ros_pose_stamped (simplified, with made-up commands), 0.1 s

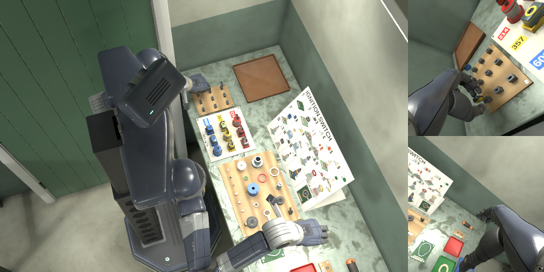R 381 -445 445, 0 0 -100, 100 0 0, 96, tips 15 -12 123, 21 106 124, 4 106 125, -13 107 122, -28 104 102. L 278 378 54, 0 34 -94, -100 -1 0, 21, tips 15 -29 125, 24 -65 125, 6 -65 125, -10 -40 66, -21 -39 59. Base. Camera 23 -690 1838, 11 42 -90, 96 -29 -2
right_pose: {position: {x: 0.3807, y: -0.4453, z: 0.4448}, orientation: {x: -0.707, y: -0.707, z: 0.000, w: 0.002}}
right_gripper: {position: 0.0960}
right_thumb: {thumb_x: 0.0149, thumb_y: -0.0120, thumb_z: 0.1231}
right_index: {index_x: 0.0211, index_y: 0.1056, index_z: 0.1242}
right_middle: {middle_x: 0.0039, middle_y: 0.1063, middle_z: 0.1253}
right_ring: {ring_x: -0.0126, ring_y: 0.1067, ring_z: 0.1216}
right_little: {little_x: -0.0281, little_y: 0.1044, little_z: 0.1022}
left_pose: {position: {x: 0.2785, y: 0.3776, z: 0.0538}, orientation: {x: -0.701, y: 0.692, z: 0.122, w: 0.120}}
left_gripper: {position: 0.0213}
left_thumb: {thumb_x: 0.0152, thumb_y: -0.0288, thumb_z: 0.1245}
left_index: {index_x: 0.0240, index_y: -0.0651, index_z: 0.1253}
left_middle: {middle_x: 0.0063, middle_y: -0.0650, middle_z: 0.1250}
left_ring: {ring_x: -0.0097, ring_y: -0.0401, ring_z: 0.0657}
left_little: {little_x: -0.0210, little_y: -0.0394, little_z: 0.0595}
base: {forward: 0.0000, left: 0.0000, turn_left: 0.000}

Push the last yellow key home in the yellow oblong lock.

right_pose: {position: {x: 0.3806, y: -0.4453, z: 0.4448}, orientation: {x: -0.707, y: -0.707, z: 0.000, w: 0.001}}
left_pose: {position: {x: 0.2785, y: 0.3773, z: 0.0543}, orientation: {x: -0.701, y: 0.692, z: 0.121, w: 0.120}}
left_gripper: {position: 0.0143}
left_thumb: {thumb_x: 0.0152, thumb_y: -0.0348, thumb_z: 0.1245}
left_index: {index_x: 0.0240, index_y: -0.0601, index_z: 0.1252}
left_middle: {middle_x: 0.0063, middle_y: -0.0600, middle_z: 0.1250}
left_ring: {ring_x: -0.0097, ring_y: -0.0400, ring_z: 0.0657}
left_little: {little_x: -0.0216, little_y: -0.0394, little_z: 0.0596}
base: {forward: 0.0000, left: -0.0001, turn_left: 0.000}
